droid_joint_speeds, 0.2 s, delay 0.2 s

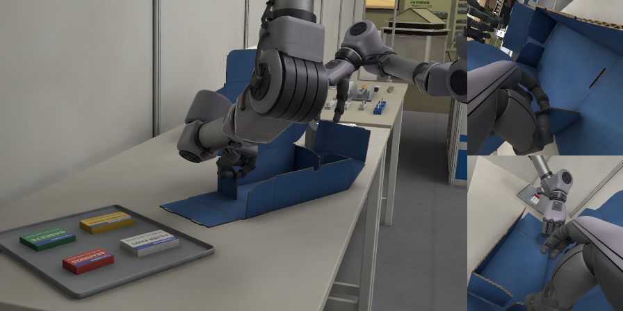R joints -1 9 99 -123 102 90, 331 -102 985, -3 17 -98, -17 97 17, 63, tips 15 7 125, 24 85 125, 5 86 125, -14 86 122, -35 81 111. L joints -25 13 94 -112 47 60, 317 154 868, 48 -4 -88, -16 98 -13, 0, tips 14 -37 107, 21 -49 110, 5 -45 63, -12 -43 55, -28 -40 51. Torso joints 616. Base. Camera -808 824 1242, 83 -50 -24, -51 -86 3

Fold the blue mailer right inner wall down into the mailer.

[0.21, 0.48, -0.71, 0.72, -0.03, -0.47, 0.45, -0.004, -0.028, 0.005, 0.004, 0.017, 0.000, 0.000, -0.009, 0.000, 0.000, 0.000, 0.000, -0.003, -0.002, -0.002, 0.00, 0.01, 0.00, 0.00, 0.00, 0.00, 1.00, 0.000, 0.000, 0.000, 0.000, 0.000, 0.000, 0.000, 0.000, 0.000, 0.000, 0.000, 0.000, 0.000, 0.000, 0.000, 0.000, 0.000, 0.000, 0.00]
